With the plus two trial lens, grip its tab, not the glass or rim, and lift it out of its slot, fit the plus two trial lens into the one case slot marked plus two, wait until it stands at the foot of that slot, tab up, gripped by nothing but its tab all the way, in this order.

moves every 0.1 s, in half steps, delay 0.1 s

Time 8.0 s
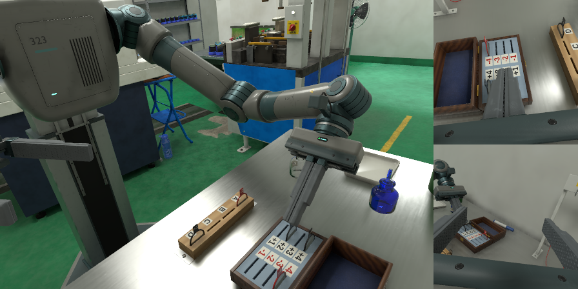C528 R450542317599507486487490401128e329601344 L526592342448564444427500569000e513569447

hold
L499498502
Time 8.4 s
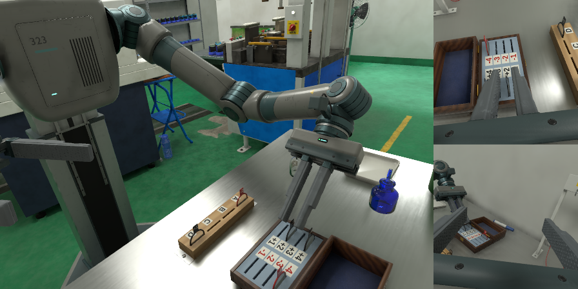C528 R450543317599507486487491401128e329601344 L526593342447565445427500569020e513569447

L504478509
L512454515
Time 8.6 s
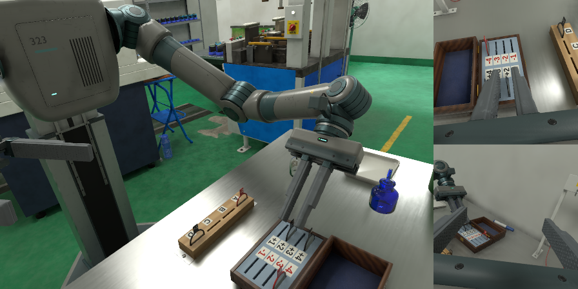C528 R450542317599507486487491401128e329601344 L526592342447565445427500569020e513569447

L524428528e520470501
L533412540500500500540
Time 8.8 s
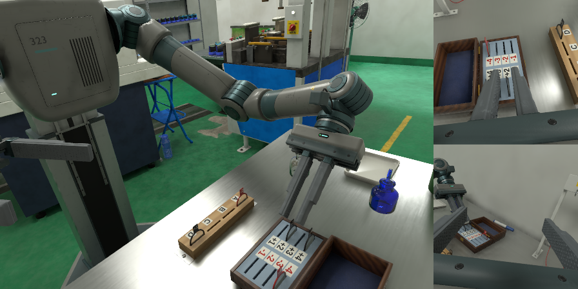C528 R450542317599507486487491401128e329601344 L527588343448565444427500569020e515567448

L539408547500500500540
L539418545500500500540
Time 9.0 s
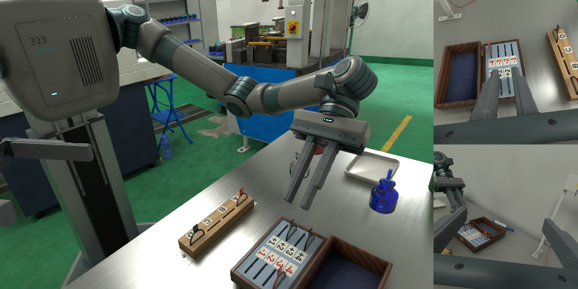C528 R450542317599507486487490401128e329601344 L531580347448565444427500569050e518564449

L526446532
hold
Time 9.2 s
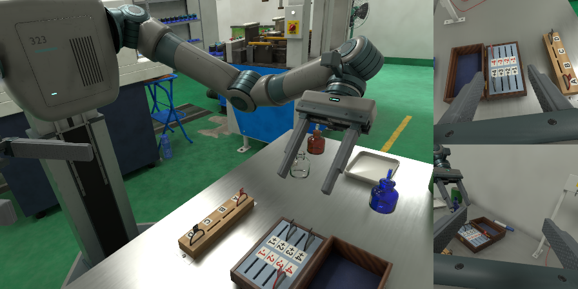C528 R450542317599507486487490401128e329601344 L534573351448565444427500568075e520560450

L502492505
hold
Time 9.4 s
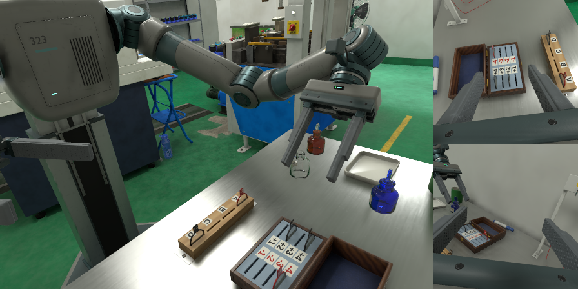C528 R450542317599507486487490401128e329601344 L535571352448565444427500569075e520560450

hold
hold
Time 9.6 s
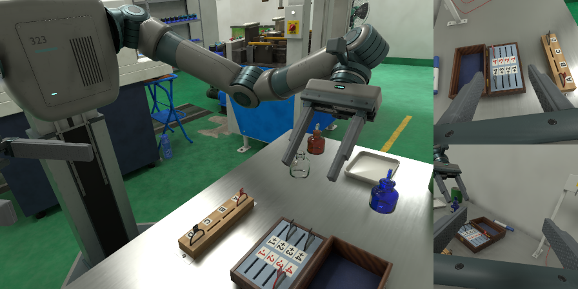C528 R450543317599507486487491401128e329601344 L535571352448565445427500569075e521560450

hold
hold
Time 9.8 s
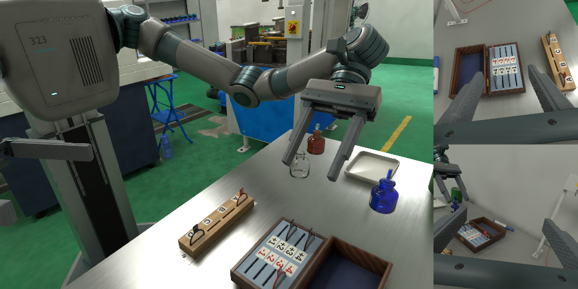C528 R450542317599507486487491401128e329601344 L535571352448565444427500569075e521560450

hold
hold
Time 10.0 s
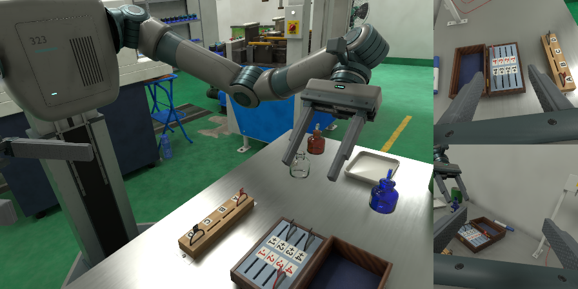C528 R450542317599507486487491401128e329601344 L535571352448565444427500569075e521560450

hold
hold
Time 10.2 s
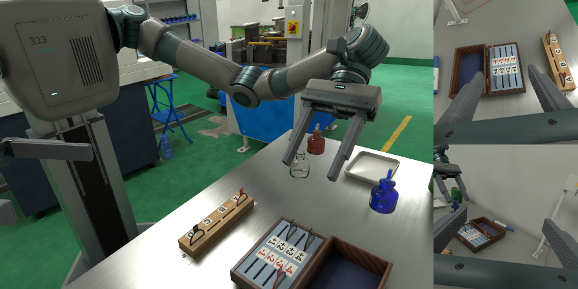C528 R450542317599507486487491401128e329601344 L535571352448565444427500569075e521560450

hold
hold
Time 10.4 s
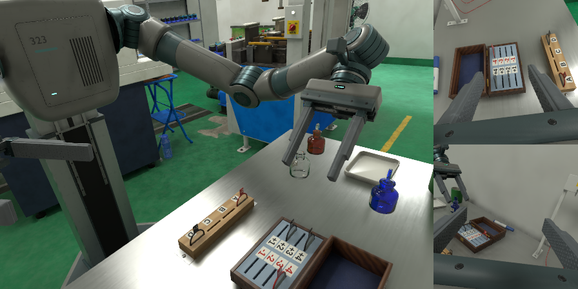C528 R450542317599507486487490401128e329601344 L535571352448565444427500569075e521560450

hold
hold
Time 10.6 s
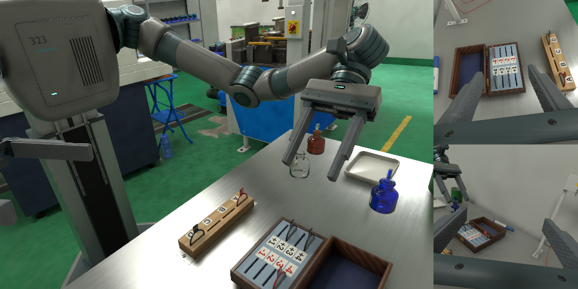C528 R450542317599507486487490401128e329601344 L535571352448565444427500569075e521560450

hold
hold
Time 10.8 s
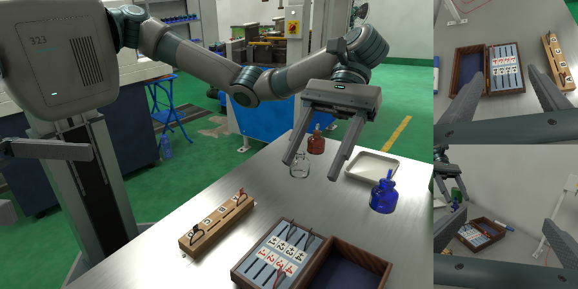C528 R450542317599507486487490401128e329601344 L535571352448565444427500569075e521560450

done
